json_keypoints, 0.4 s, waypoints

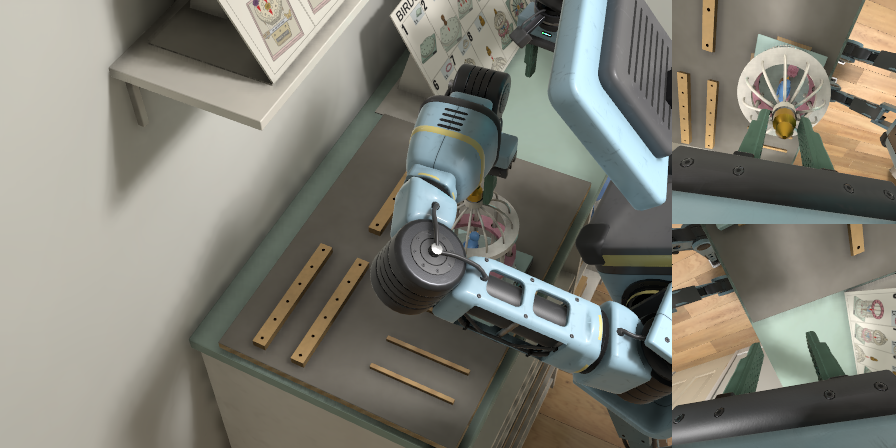R 400 -242 1063, 0 0 -100, 99 -12 0, 52. L 407 46 1052, 0 0 -100, -100 -6 0, 35. Base. Camera 41 997 2196, 35 -53 -77, -87 -49 -6
{"right": {"points": [400.4, -242.1, 1182.9, 364.1, -237.9, 1063.0, 436.0, -246.6, 1062.8]}, "left": {"points": [407.8, 45.9, 1172.0, 379.7, 44.7, 1052.1, 434.7, 47.9, 1051.9]}, "base": [0.0, 0.0, 0.000]}

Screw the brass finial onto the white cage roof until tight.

{"right": {"points": [400.5, -242.0, 1183.1, 364.1, -237.7, 1063.2, 436.1, -246.4, 1063.0]}, "left": {"points": [408.2, 45.0, 1172.9, 392.8, 22.4, 1052.9, 421.7, 69.2, 1053.0]}}
